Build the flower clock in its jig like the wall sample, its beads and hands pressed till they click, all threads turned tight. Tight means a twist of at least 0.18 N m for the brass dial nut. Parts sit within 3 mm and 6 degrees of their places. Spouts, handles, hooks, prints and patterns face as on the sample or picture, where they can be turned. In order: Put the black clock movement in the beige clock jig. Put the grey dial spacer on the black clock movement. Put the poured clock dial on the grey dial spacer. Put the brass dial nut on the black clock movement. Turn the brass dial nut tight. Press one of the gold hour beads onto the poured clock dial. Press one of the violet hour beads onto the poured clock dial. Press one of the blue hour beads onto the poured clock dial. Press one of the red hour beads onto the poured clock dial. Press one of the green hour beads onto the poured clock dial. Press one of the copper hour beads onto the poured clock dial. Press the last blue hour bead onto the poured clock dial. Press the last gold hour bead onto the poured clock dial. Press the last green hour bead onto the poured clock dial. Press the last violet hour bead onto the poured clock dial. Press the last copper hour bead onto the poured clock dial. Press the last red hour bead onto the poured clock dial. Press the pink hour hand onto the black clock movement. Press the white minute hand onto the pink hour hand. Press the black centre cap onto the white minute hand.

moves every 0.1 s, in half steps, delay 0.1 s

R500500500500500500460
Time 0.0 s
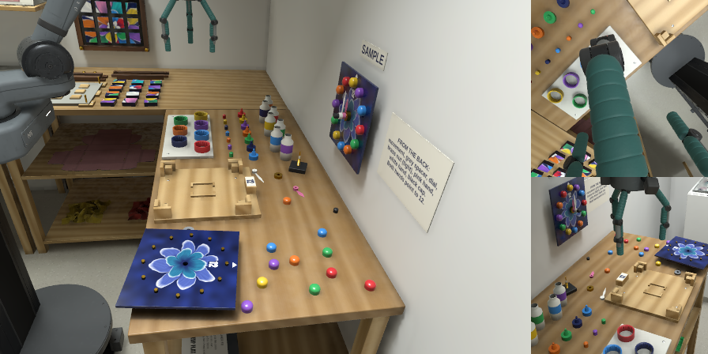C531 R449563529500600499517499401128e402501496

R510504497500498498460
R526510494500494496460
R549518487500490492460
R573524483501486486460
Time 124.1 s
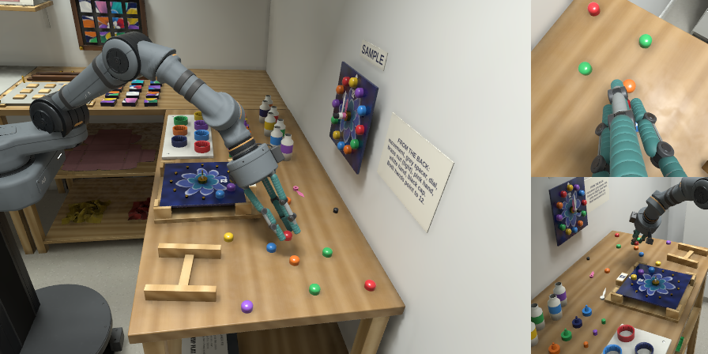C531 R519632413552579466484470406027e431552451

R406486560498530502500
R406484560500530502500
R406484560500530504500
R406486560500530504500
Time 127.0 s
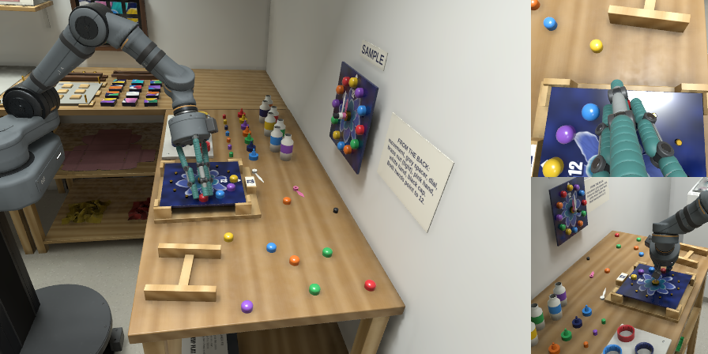C531 R469633445528578444438469427027e400543487

hold
R500518500
R500510500
R500502500
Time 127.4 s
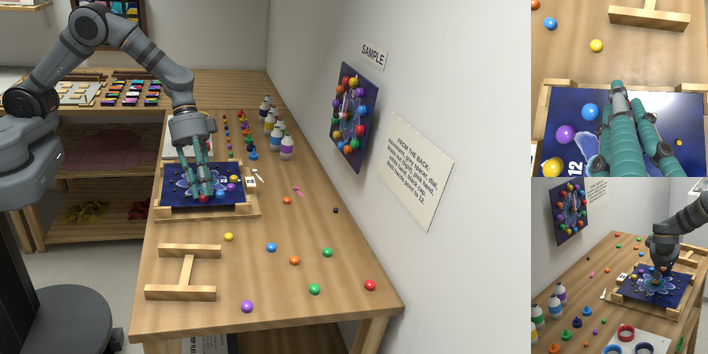C531 R469633445528578444438470427027e400543487

R500496500
R500494500500500502500
hold
hold
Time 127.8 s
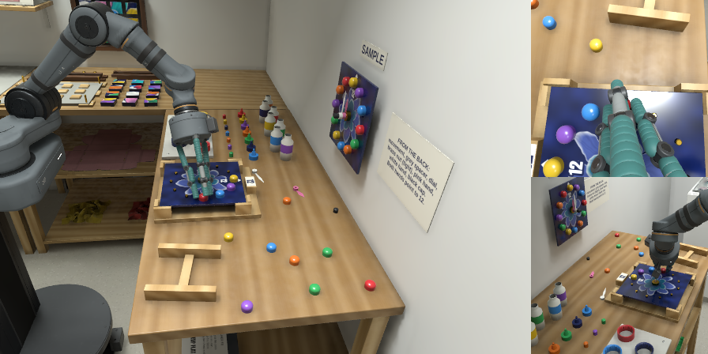C531 R469633445527579445439469427027e400543486

hold
R500502498
R500504498500500500510
R498504498
R498502500
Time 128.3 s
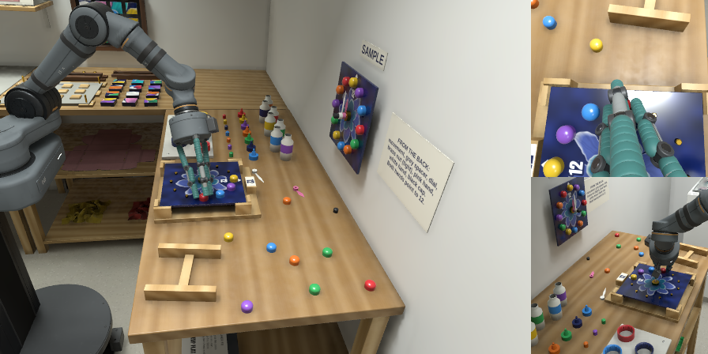C531 R469633445527579445439470427027e400543486

hold
R500498502
R500484500500498500500
R506470498500492500504
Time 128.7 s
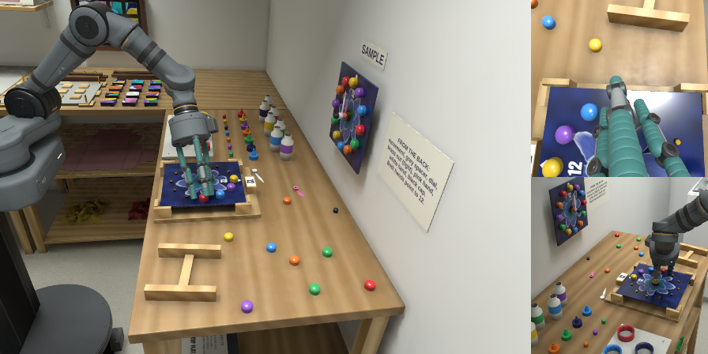C531 R469633445527579444439469427038e400543486

R529468486500484502500
R559476474500476502500
R582490463502470502500
R590498458502468500500
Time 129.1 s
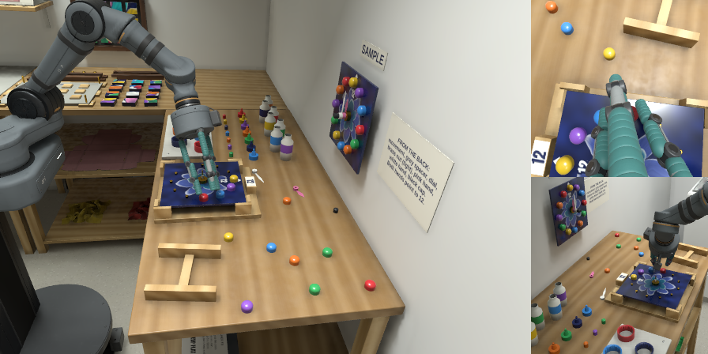C531 R475627443532579448448469421042e400540484

R593504456502468500500
R595508456502468500500
R597512456502468500500
R595512456502468500500
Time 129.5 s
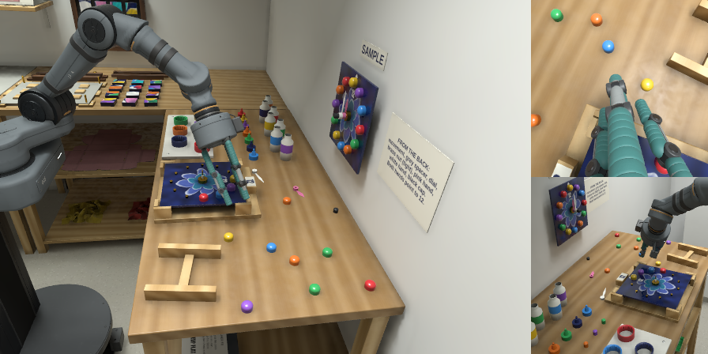C531 R492627435540580456465469412042e412543474

R594514458502468500500
R594514458502468498500
R596514458502468498500
R593514456502468500500
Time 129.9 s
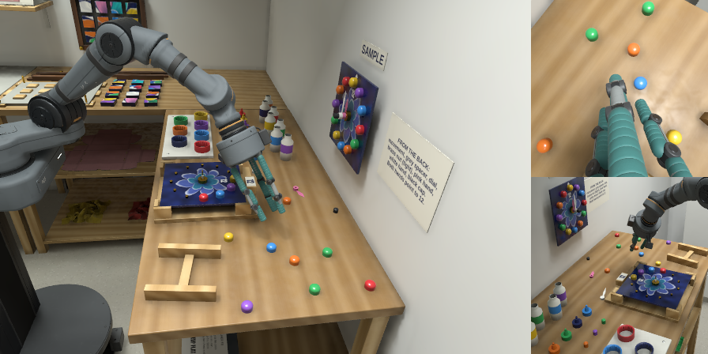C531 R515630425549581468489470405042e426547460

R594516458502468500500
R594516458502468498500
R588514462502468498500
R576512467502472498500
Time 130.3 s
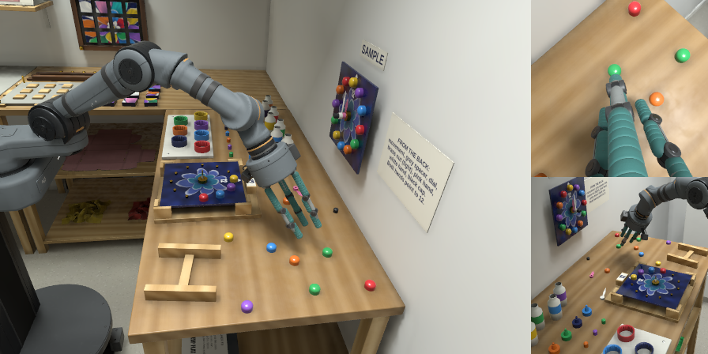C531 R533633417553582479508470405042e440556443

R551514481504480498500
R526516492502490498500
R512512499502496498500
R506506502
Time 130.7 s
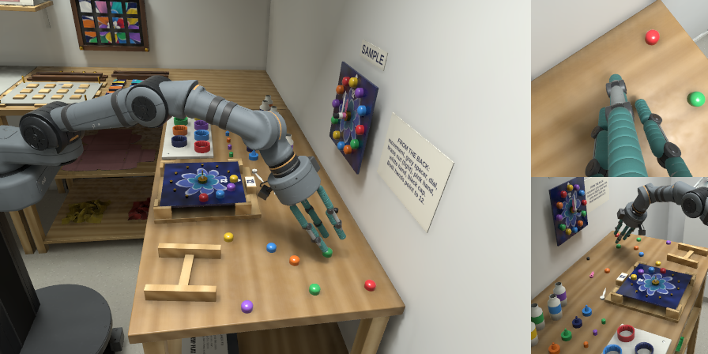C531 R546636410556582489524471407042e448569432

hold
hold
hold
R502516504
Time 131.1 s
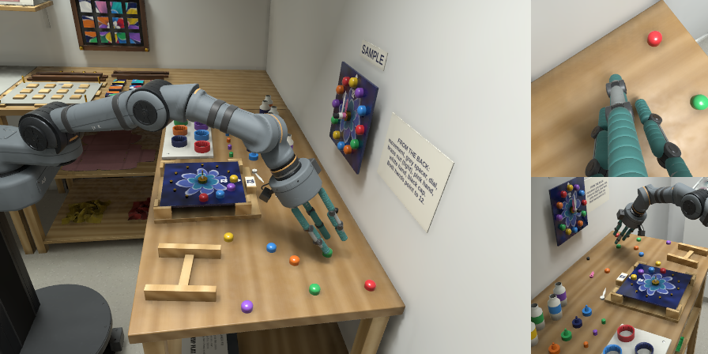C531 R547637410556582490525472407042e448571431

R502530504
R502534504
R502526502
R502516500
